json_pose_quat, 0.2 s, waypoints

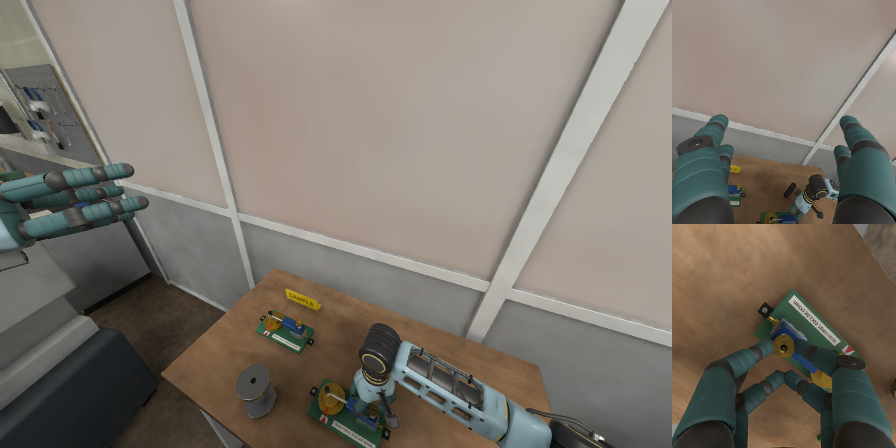R 392 -104 89, 0 0 -100, -23 97 0, 17, tips 19 -16 130, 19 17 131, -19 6 127, -19 -6 127. L 428 258 620, 74 -67 -7, -59 -70 41, 112, tips 19 66 131, 19 -66 131, -19 -66 131, -19 66 131. Base. Camera 143 -4 736, 86 -5 -50, -6 -100 0
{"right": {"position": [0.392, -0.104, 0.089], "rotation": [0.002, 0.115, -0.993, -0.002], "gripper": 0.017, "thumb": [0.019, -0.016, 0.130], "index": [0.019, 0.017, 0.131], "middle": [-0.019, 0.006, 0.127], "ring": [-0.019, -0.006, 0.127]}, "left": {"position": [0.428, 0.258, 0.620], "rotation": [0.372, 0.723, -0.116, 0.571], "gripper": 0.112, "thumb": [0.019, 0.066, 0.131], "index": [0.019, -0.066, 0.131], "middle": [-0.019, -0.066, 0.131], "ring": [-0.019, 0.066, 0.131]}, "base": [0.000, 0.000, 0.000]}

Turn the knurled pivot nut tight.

{"right": {"position": [0.391, -0.117, 0.088], "rotation": [0.002, -0.227, -0.974, -0.002], "gripper": 0.002, "thumb": [0.019, -0.006, 0.127], "index": [0.019, -0.001, 0.123], "middle": [-0.019, 0.000, 0.125], "ring": [-0.019, 0.000, 0.125]}, "left": {"position": [0.429, 0.258, 0.620], "rotation": [0.371, 0.723, -0.116, 0.571]}}
